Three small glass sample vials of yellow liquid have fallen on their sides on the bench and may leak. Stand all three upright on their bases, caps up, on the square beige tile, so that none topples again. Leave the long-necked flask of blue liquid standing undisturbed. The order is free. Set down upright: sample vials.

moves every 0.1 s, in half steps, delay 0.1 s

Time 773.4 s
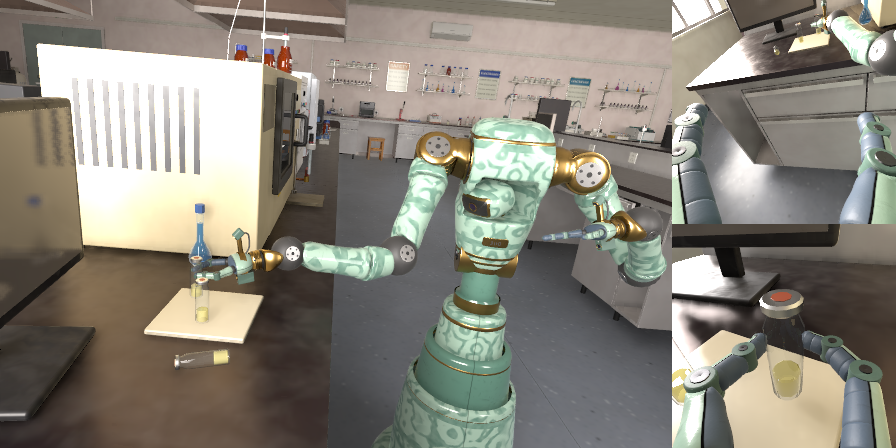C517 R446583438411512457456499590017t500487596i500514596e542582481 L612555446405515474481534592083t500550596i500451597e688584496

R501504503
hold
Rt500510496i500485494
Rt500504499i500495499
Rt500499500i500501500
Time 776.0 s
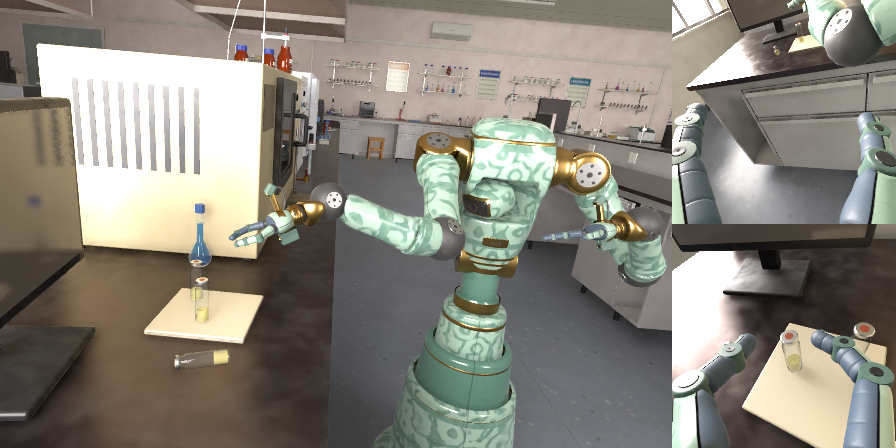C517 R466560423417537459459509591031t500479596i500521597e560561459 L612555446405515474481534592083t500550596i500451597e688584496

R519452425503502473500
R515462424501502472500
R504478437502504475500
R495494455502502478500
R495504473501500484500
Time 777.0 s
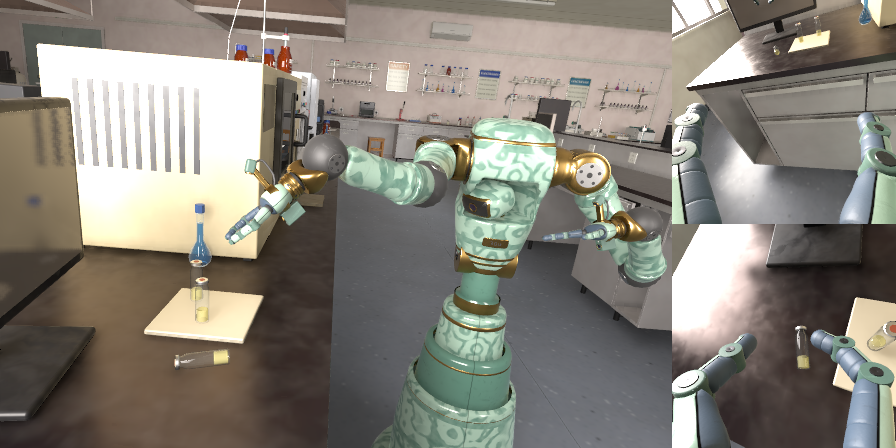C517 R470550397432563463467519592031t500479596i500521597e545537455 L612555446405515474481534592083t500550596i500451597e688584495

hold
hold
R500500504
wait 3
R500502504 L501502503
R500512504e494524501 L502514501e510504495
R501528503e493544500 L500528500e528504489
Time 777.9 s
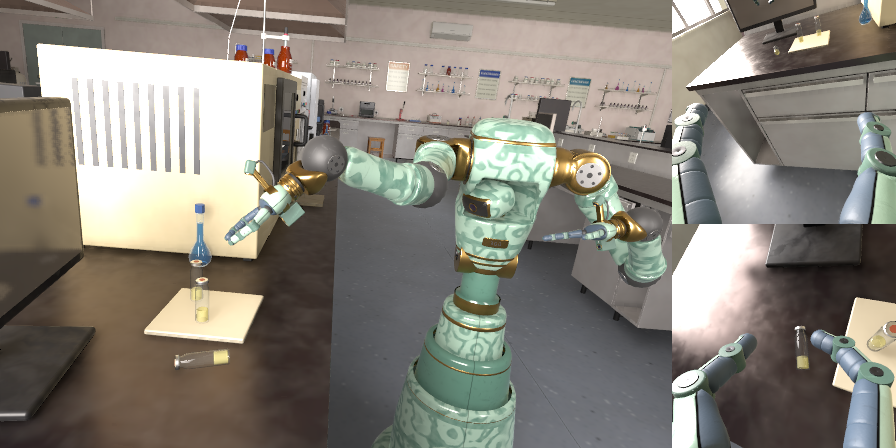C517 R470551398432563463467519592031t500479596i500521597e545537455 L612555446405515474481534592083t500550596i500451597e688584496

R502540501e494556499 L501542498502500501500e524516492
R502548501e494560499 L501554498503500499500e507534500
R501548503e497558498 L498556499503500499500e497542501
R500542504e498550496 L498548499503500499500e498542496
R501536503e498548496 L501544498503500499500e499542494
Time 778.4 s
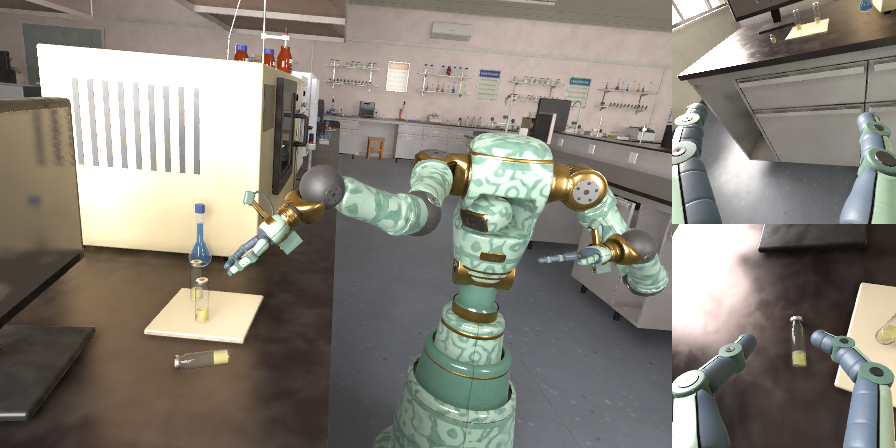C517 R470563397432563463467519592031t500479596i500521597e544552454 L612568445405516475481533593083t500550596i500451597e692591496

R502538504e498550496 L501546498503500499500e499542494
R502538504e498548496 L499546497e499542494
R501538503e496546495 L499546497503500499500e499542494
R501536503e496546495 L498544499504500500500e499542494
R501536503e496548495 L498546499e499542494
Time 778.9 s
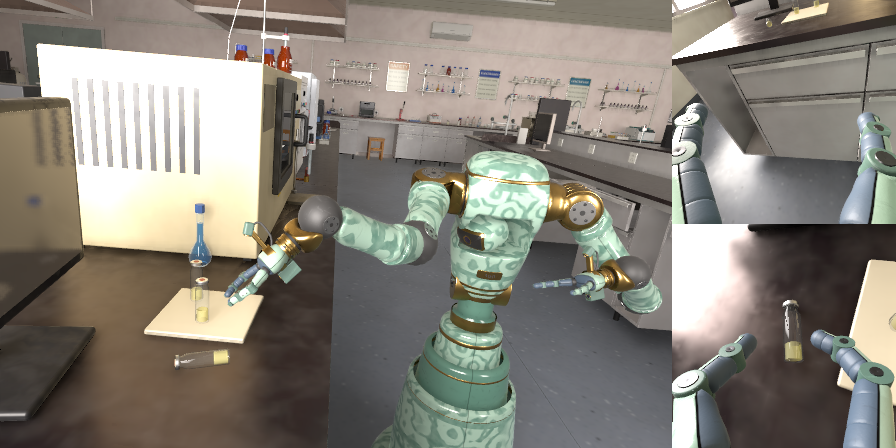C517 R470574397432563463467519592031t500479596i500521597e544566453 L612581444405517475481530593083t500550596i500451597e692602495

R500534504e496548495 L501544498503500499500e500542493
R500524504e495542492 L501534498e501540487
Re495524497 L499516502e500524488
hold
hold
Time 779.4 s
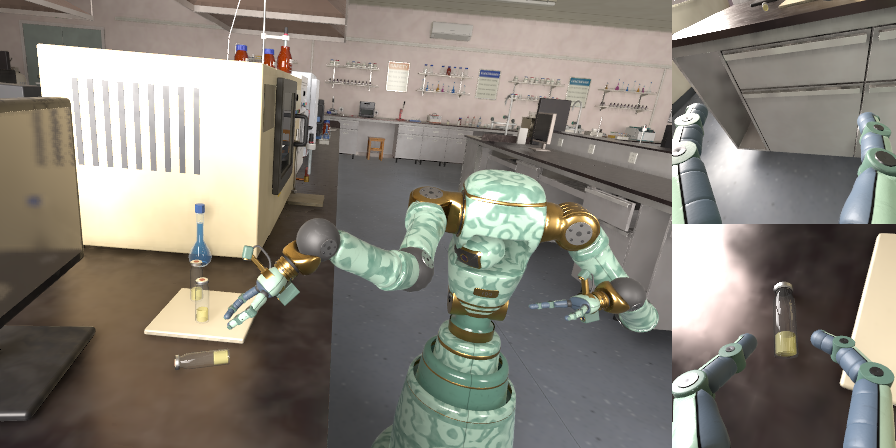C517 R470582397432563463467519592031t500479596i500521597e544578451 L612591443405518476481528594083t500550596i500451597e692612493

hold
R501502503
L502500501
R499506502
R495516497
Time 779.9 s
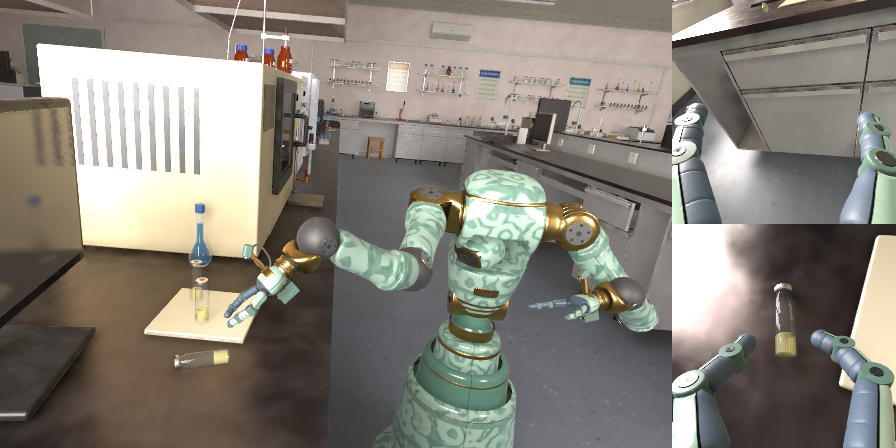C517 R470581398432563463467519592031t500479596i500521597e544578452 L612591443405518476481528594083t500550596i500451597e692612494

R486530491
R478544486
R477546483
R478540486t500501500i500499500
R485528490t500505500i500495500
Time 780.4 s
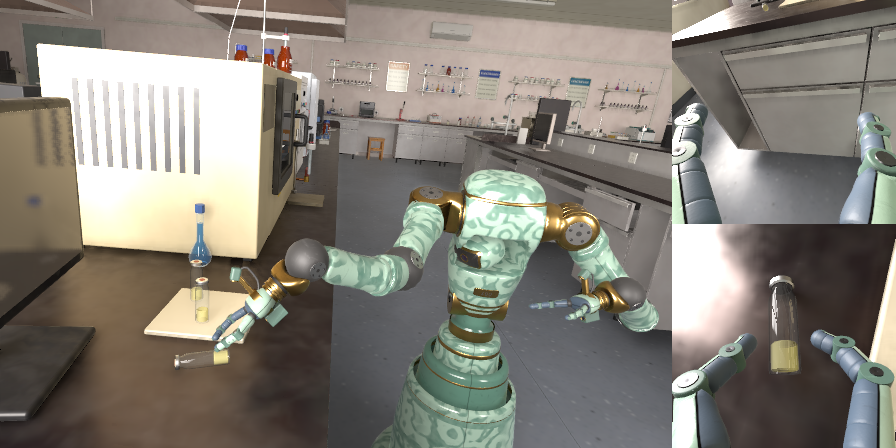C517 R466591394432563463467519592031t500479596i500521597e539578454 L612591443405518476481528594083t500550596i500451597e693612494

R493518496498502499500
R497508501t500505500i500495500
Rt500505500i500495500
Rt500505500i500496500
Rt500501500i500499500
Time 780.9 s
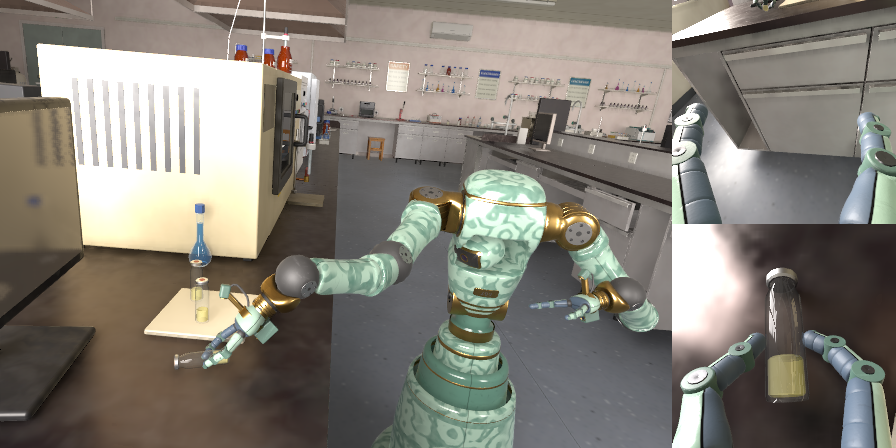C517 R463596392432563463468520593020t500485596i500516597e534577455 L612591443405518476481528594083t500550596i500451597e693612494

Rt500505498i500491497
Rt500510495i500484493
Rt500514494i500479490
R501492506i500480491
R505484508
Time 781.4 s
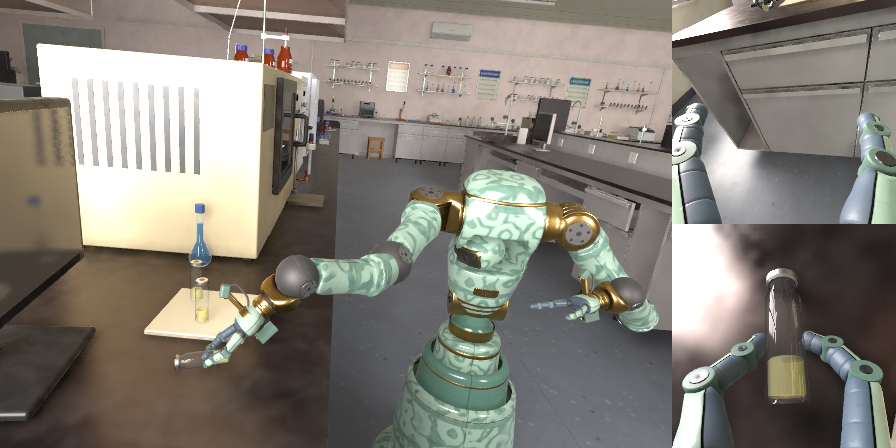C517 R463595392432563463468520593017t500486596i500514596e534577455 L612591443405518476481528594083t500550596i500451597e693612494

R516476520
R533472537
R549474554
R557484567500498500500
R560494571
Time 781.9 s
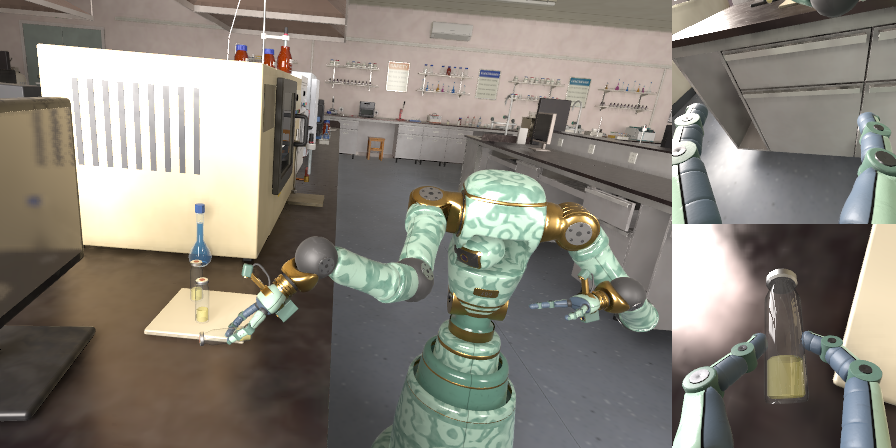C517 R471589401432563463467520592017t500486596i500514596e545584453 L612591443405518476481528594083t500550596i500451597e693612494

R556502568
R550508560
R542512550
R529516540
R521520530e515536521
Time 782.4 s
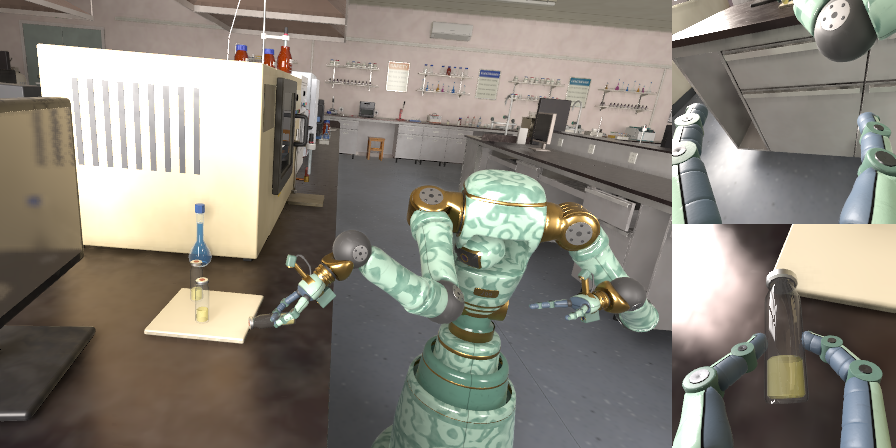C517 R485592417433563462467520592017t500486596i500514596e563596455 L612591443405518476481528594083t500550596i500451597e692612494

R514518518e503534521
R507512511
R504506505
R501502503
hold
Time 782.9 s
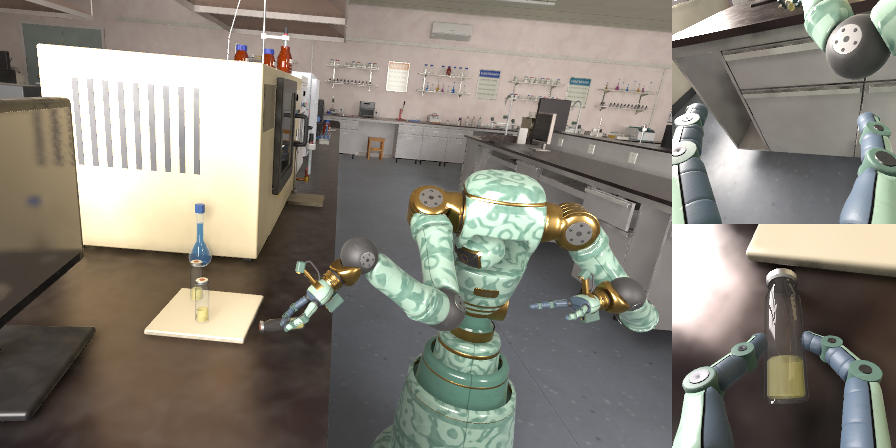C517 R488596420432563462467520592017t500486596i500514596e565602459 L612591443405518476481528594083t500550596i500451597e692612494

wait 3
R497498501
hold
hold
Ri500482493
Rt500506498i500491497
Rt500499500i500500501
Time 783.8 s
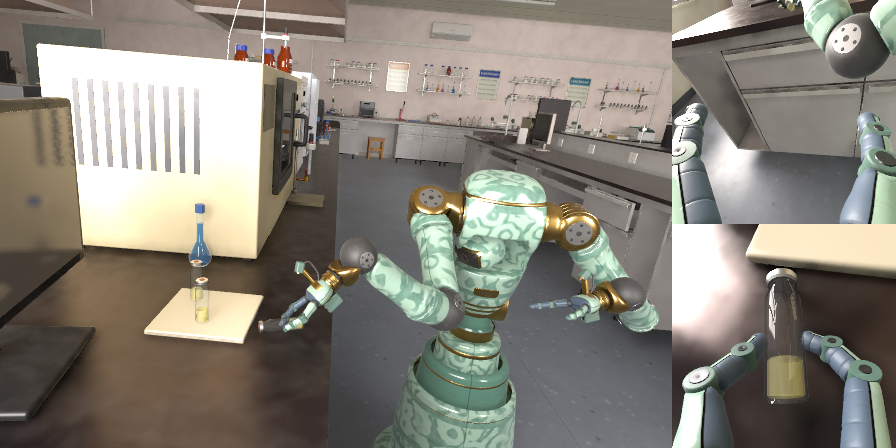C517 R488596420432563462467520592017t500486596i500514596e565602459 L612591443405518476481528594083t500550596i500451597e692612494

Rt500497500i500502500
Rt500496500i500504500
Rt500496500i500504499
hold
hold
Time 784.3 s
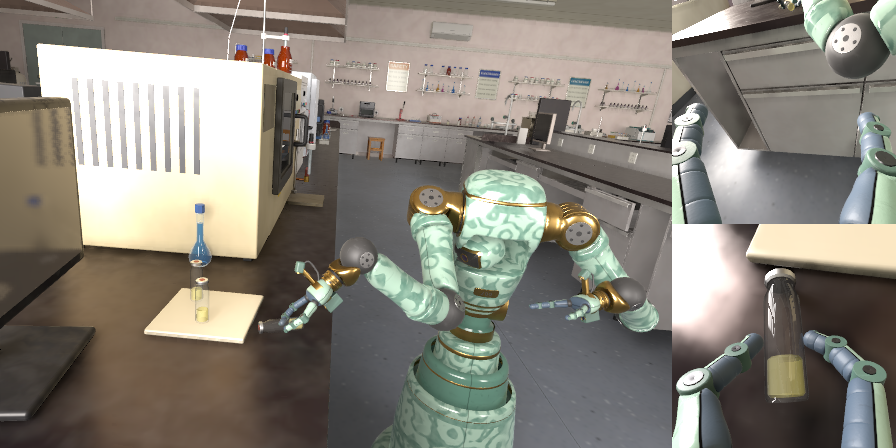C517 R488596420432563462467520592024t500482596i500517596e565602459 L612591443405518476481528594083t500550596i500451597e692612494

hold
R499498502501498498500
R499498502502498497500
R497498501504498490500
R496498500506496483500t500499500i500501501
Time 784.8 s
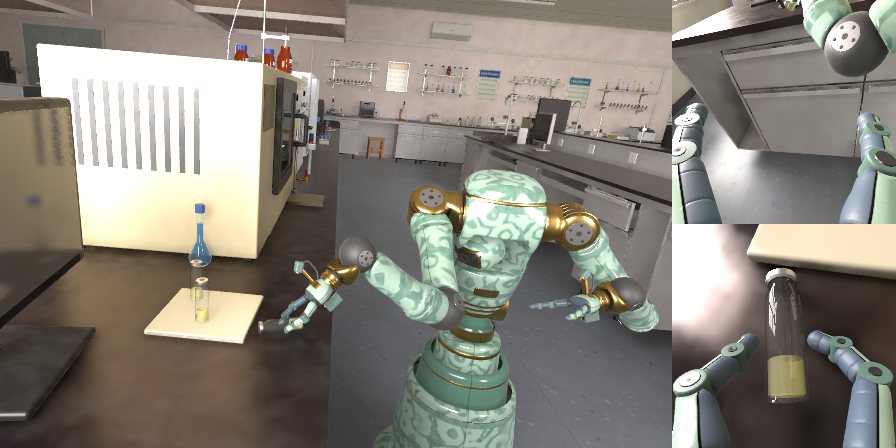C517 R488595420434565462466519592028t500480596i500519596e565601459 L612591443405518476481528594083t500550596i500451597e692612494

R493498500509496475500i500502501
R492498502510494469500
R493496500511494467500
R493496500512494465500i500503501
R491498499512492465500
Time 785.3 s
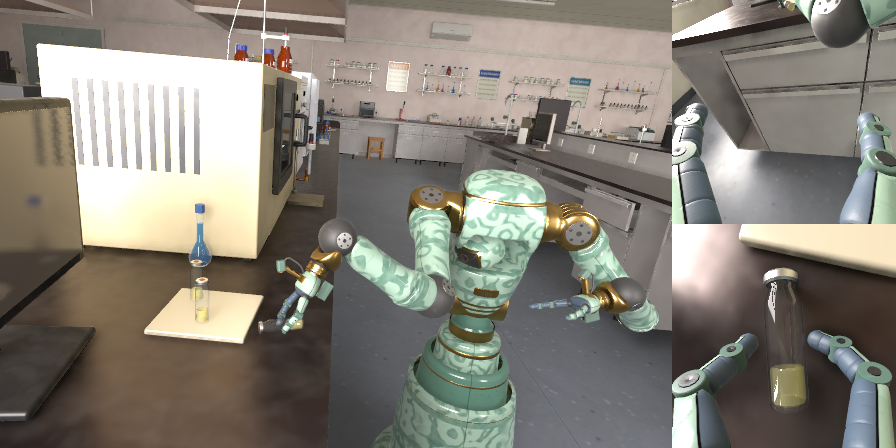C517 R487595420456584467467519592029t500479596i500519596e557592454 L612591443405518476481528594083t500550596i500451597e692612494

R491498499511492467500
R491498499511494467500
R491498499511494467500
R492498502511492467500
R492498502511492467500i500503500e452448505
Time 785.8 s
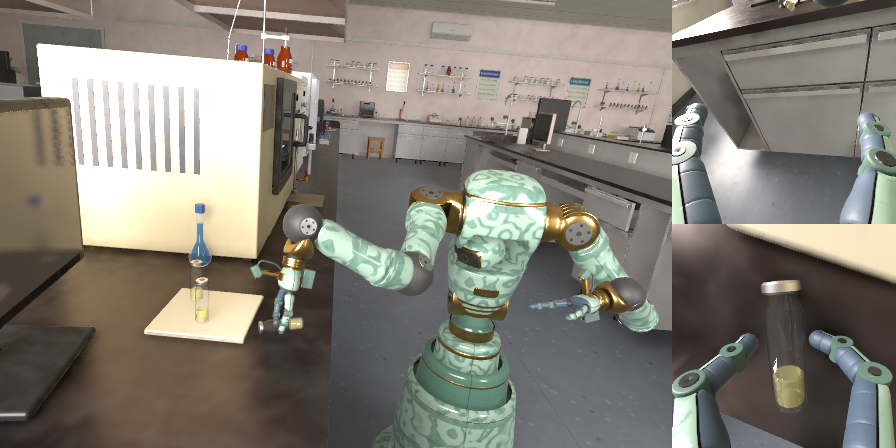C517 R485595419488596476467519592029t500479596i500520597e544580452 L612591443405518476481528594083t500550596i500451597e692612494

R491498499511494467500
R494498499511494471500t500501500i500501500
R494498501509496478500t500504500i500496500
R497498501505498484500
R499498502503498492500t500504500i500495500
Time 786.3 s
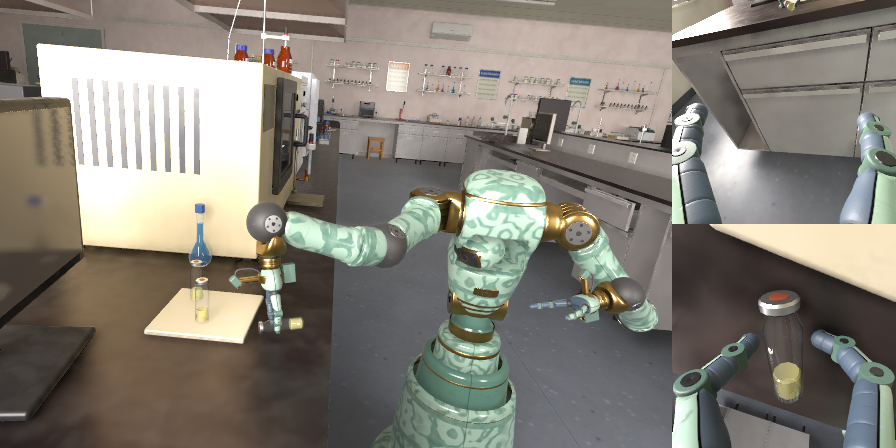C517 R483595419515598485467519593028t500482596i500520597e531568456 L612591443405518476481528594083t500550596i500451597e692612494

Rt500504500i500495500
Rt500504500i500495500
Rt500504500i500495500
Rt500502499i500496499
Rt500507497i500488496
Rt500512495i500481492
Rt500514494i500480491
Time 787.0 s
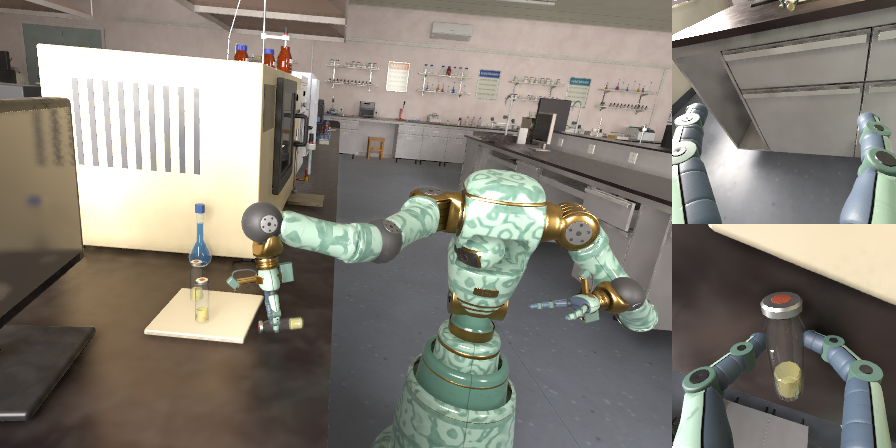C517 R483595419517598486467519593018t500486596i500515597e528567457 L612591443405518476481528594083t500550596i500451597e692612494

R503498502t500514494i500480491
R505498503
hold
R502498504
hold
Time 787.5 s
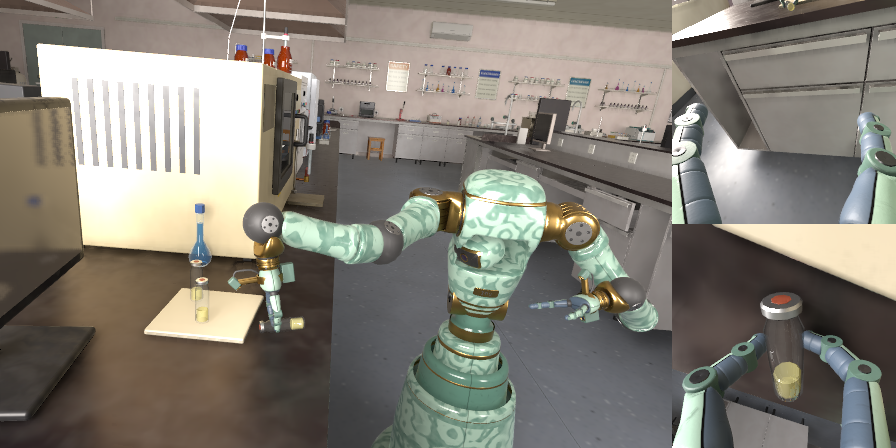C517 R484595419517598486467519593017t500487596i500514596e529567457 L612591443405518476481528594083t500550596i500451597e692612494

hold
R501486503
R501474503
R499460506497500508500
R497450508493500519500e524482484
R495452508490502527500e536488480
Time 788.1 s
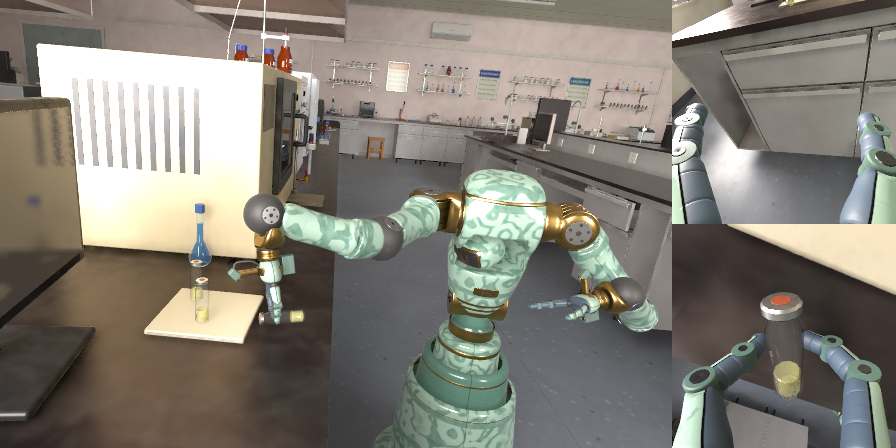C517 R483590419515598486467519592017t500487596i500514596e529565456 L612591443405518476481528594083t500550596i500451597e692612494

R494460510490502531500e543494480
R490464512490502534500e542498482
R489468514490502534500e539508487
R489474514490502534500
R486478515490502534500
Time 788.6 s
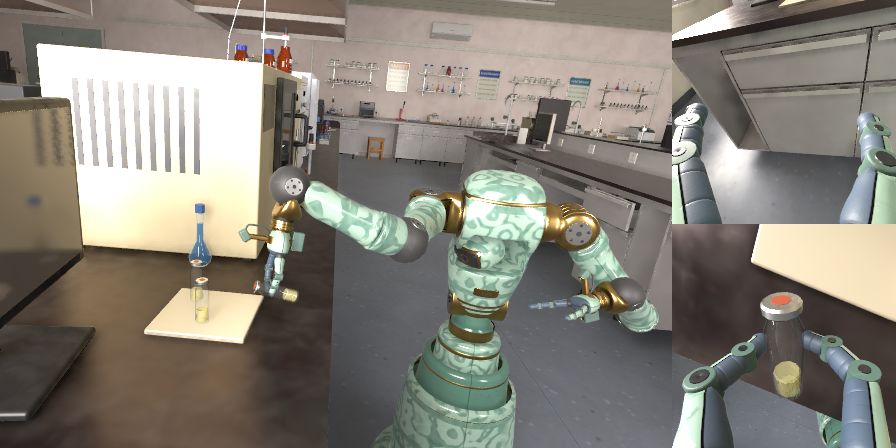C517 R480579421485596476463517591017t500487596i500514596e540564451 L612591443405518476481528594083t500550596i500451597e693612494

R484482514490502534500
R483482515490502534500
R482486517490502534500
R483490515489502536500
R482494517489502536500
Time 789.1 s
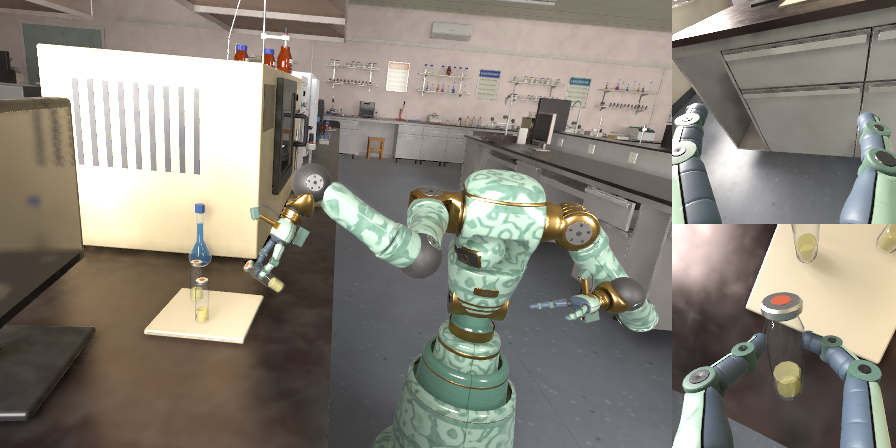C517 R475574425455583468460513591017t500487596i500514596e547571450 L612591443405518476481528594083t500550596i500451597e692612494

R482496517490502534500
R482498517490502534500
R483500515489502533500
R483502515489502533500
R482506514490504534500
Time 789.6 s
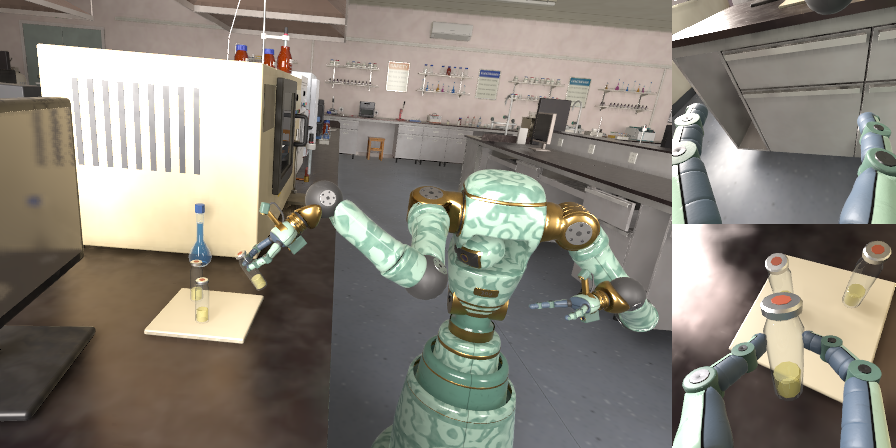C517 R470573429430560462458508590017t500487596i500514596e552582451 L612591443405518476481528594083t500550596i500451597e692612494

R484508514490504534500
R485510512490502534500
R487510513490502534500
R488512511489502533500
R492512509490500527500
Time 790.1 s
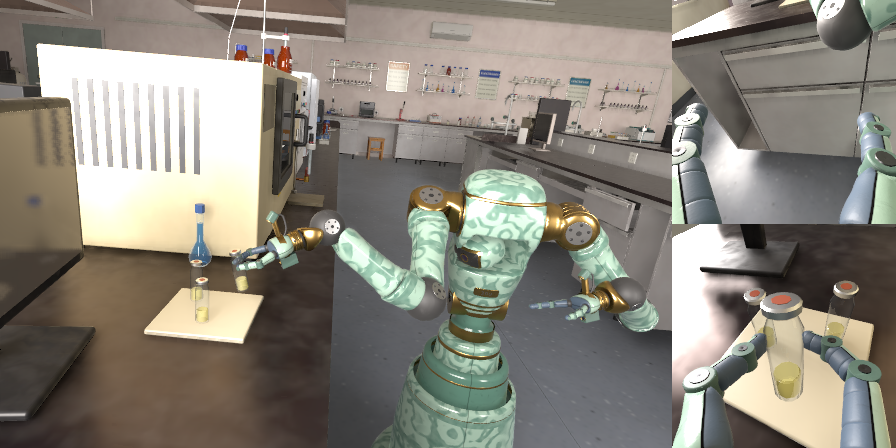C517 R465575432413530460459502591017t500487596i500514596e554596457 L612591443405518476481528594083t500550596i500451597e692612494

R493510507493500522500
R494510506496502514500
R497510505497502508500
R499506502
hold
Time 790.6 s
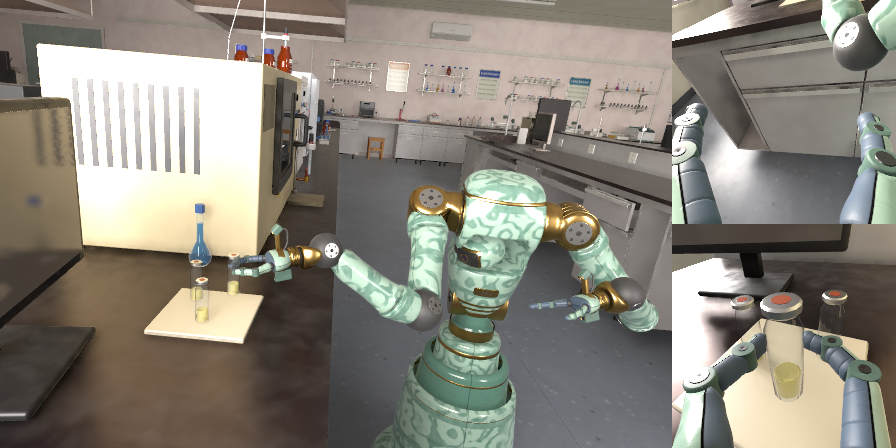C517 R463578433409512460459500591017t500487596i500514596e555605462 L612591443405518476481528594083t500550596i500451597e692612494

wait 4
R498498503
hold
hold
hold
R500506500
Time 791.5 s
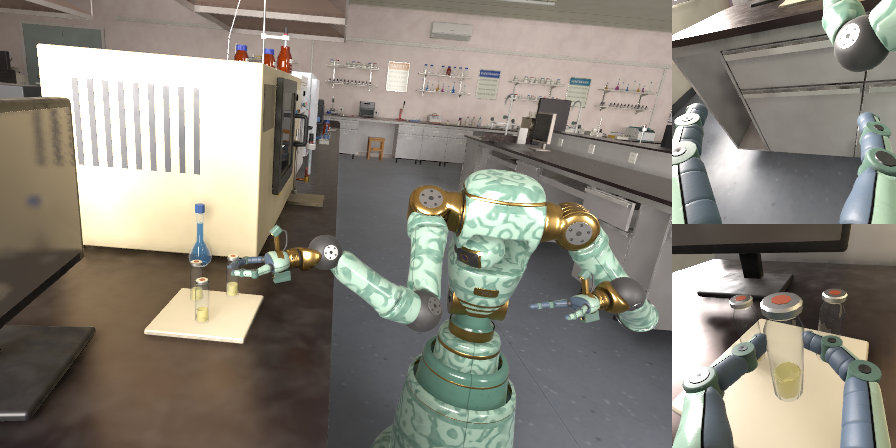C517 R463578433409512460460500591017t500487596i500514596e555605462 L612591443405518476481528594083t500550596i500451597e692612494

R500514500
R499518502
R501518503
R501516503
R499512502
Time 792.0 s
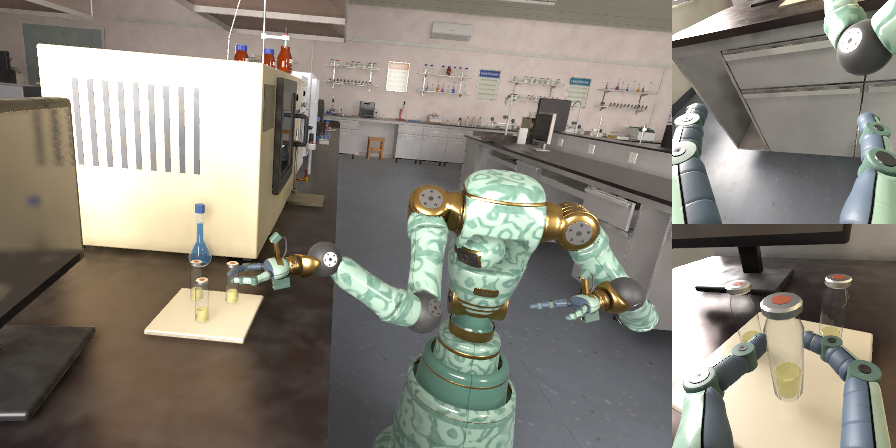C517 R463582433409511460459500591017t500487596i500514596e556607464 L612591443405518476481528594083t500550596i500451597e692612494

R499508502
R501504503
hold
Rt500510496i500484493
Rt500504499i500494498
R499502502t500499500i500501500
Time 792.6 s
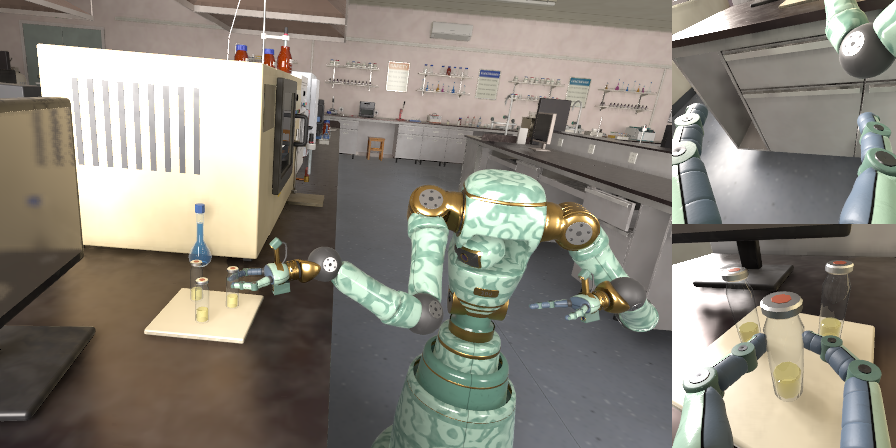C517 R463584433409511460460500591017t500486596i500514596e556608464 L612591443405518476481528594083t500550596i500451597e692612494

Rt500497500i500503500
Rt500495500i500505500
Rt500494500i500506500
Rt500496500i500504500
hold
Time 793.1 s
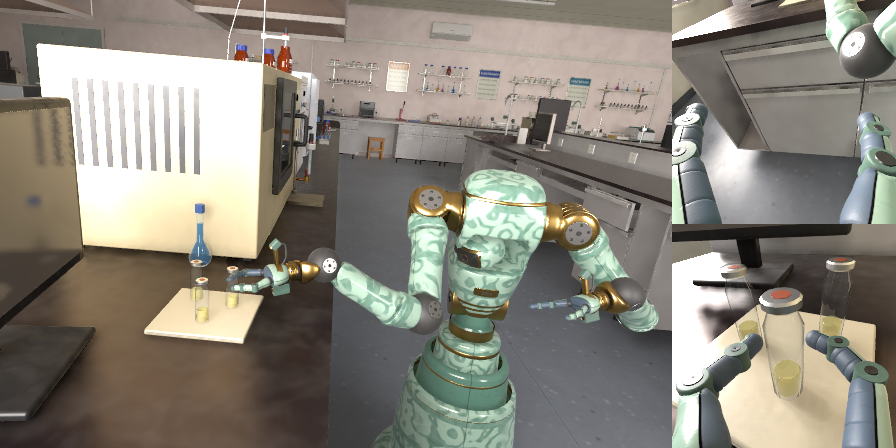C517 R463584433409512460460500591027t500481596i500519597e556608465 L612591443405518476481528594083t500550596i500451597e692612494

hold
hold
R507494504t500487500i500512500
R515488507i500513500
R525480513t500489500i500511500
R535474520
